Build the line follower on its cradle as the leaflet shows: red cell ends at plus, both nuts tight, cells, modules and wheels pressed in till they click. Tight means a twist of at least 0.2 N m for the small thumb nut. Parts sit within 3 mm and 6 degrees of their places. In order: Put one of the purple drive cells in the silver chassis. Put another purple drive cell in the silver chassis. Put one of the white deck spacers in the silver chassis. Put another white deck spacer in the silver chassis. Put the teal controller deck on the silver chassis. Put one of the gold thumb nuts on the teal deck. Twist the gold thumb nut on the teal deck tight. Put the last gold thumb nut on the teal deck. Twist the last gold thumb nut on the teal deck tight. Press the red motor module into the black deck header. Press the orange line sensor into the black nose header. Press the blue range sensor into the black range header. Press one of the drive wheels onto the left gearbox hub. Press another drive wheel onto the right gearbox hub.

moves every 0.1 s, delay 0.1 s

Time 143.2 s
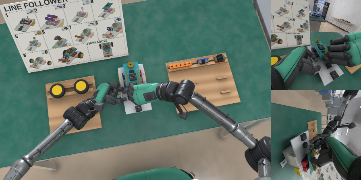C571 R498752339465571562413501451020t515522625i515571626m506543574r490540566l479540560e602735278 L486762335575566506507500400004t516467624i516440625m506456574r490460566l479461559e404708242

R498503500
Rt500508499i500494499
Rt500502499i500494499
Ri500495500 Li499500500
Rt501508498i500495499
Rt503523493i503482494m500500498r500500498l500500498 Lt491501500
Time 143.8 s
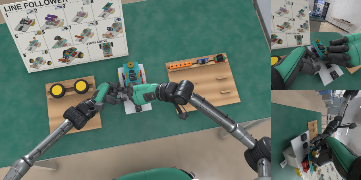C571 R498752339465571562413500450011t514527625i515564626m506543574r490540566l479540560e602735278 L486762335575566505507500400004t516467624i516440625m506456574r490460566l479461559e404708242

Rt505536485i506470485m500500497r500500497
R499501500500503500500t506539482i507466482m500500497l500500497
R499501500500509500500t505539482i507466482m500500497r500500497
R498501499500513500500m500500497r500500497l501500498
R498501499500515500500m500500497r500500497l501501498 Lt492501500
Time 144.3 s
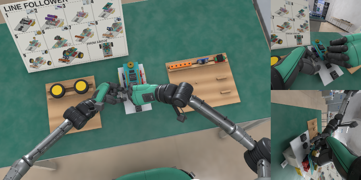C571 R498752339471571565409500460008t514530624i515562625m506544570r490540561l479540556e601737276 L486762335575566505507500400004t516467625i515440626m506456574r490460566l479461559e404708242

R498500500500515500500m500500497r500500497l501501498
R498500500500515500500m500500497l500500498
R498500500500515500500m500500497r500501497l500500498
R498500500500515500500
R498500500500515500500m500500497l500501498
